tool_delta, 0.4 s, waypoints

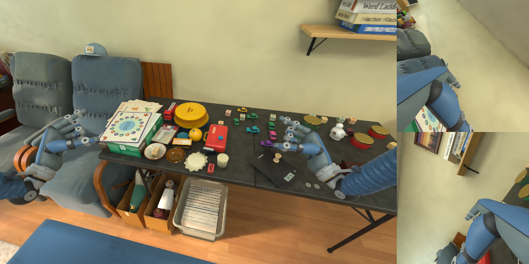R 372 498 573, -90 -17 40, 42 -10 90, 110, tips 26 -18 196, 27 167 197, 11 70 120, -18 64 106. L -479 459 571, 82 -16 55, 57 24 -78, 111, tips 27 18 196, 27 -168 197, 11 -70 126, -18 -64 108. Camera 764, 0 66 75, 100 0 0

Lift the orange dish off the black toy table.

R487502491496491502479t500515502i499483502m500500500r500501500 L490509510502493501478t500485502i500518502m500500494r500500499
